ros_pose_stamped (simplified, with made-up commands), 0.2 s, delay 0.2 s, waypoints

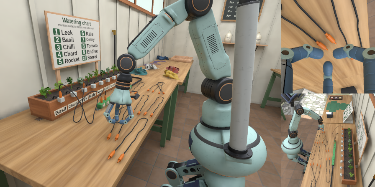R 344 269 70, 5 22 -98, -58 80 15, 20, tips 0 -18 132, 16 9 133, -16 9 132. Base. Camera 60 762 418, 33 -88 -35, -93 -37 6
pose: {position: {x: 0.3443, y: 0.2687, z: 0.0702}, orientation: {x: -0.299, y: 0.948, z: 0.097, w: 0.054}}
gripper: {position: 0.0202}
thumb: {thumb_x: 0.0000, thumb_y: -0.0181, thumb_z: 0.1324}
index: {index_x: 0.0161, index_y: 0.0088, index_z: 0.1326}
middle: {middle_x: -0.0157, middle_y: 0.0085, middle_z: 0.1322}
base: {forward: 0.0000, left: 0.0000, turn_left: 0.000}

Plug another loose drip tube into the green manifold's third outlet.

pose: {position: {x: 0.3364, y: 0.2724, z: 0.0362}, orientation: {x: -0.382, y: 0.921, z: 0.069, w: 0.040}}
gripper: {position: 0.0201}
thumb: {thumb_x: 0.0000, thumb_y: -0.0175, thumb_z: 0.1322}
index: {index_x: 0.0154, index_y: 0.0085, index_z: 0.1329}
middle: {middle_x: -0.0164, middle_y: 0.0080, middle_z: 0.1324}
base: {forward: -0.0002, left: 0.0003, turn_left: 0.000}
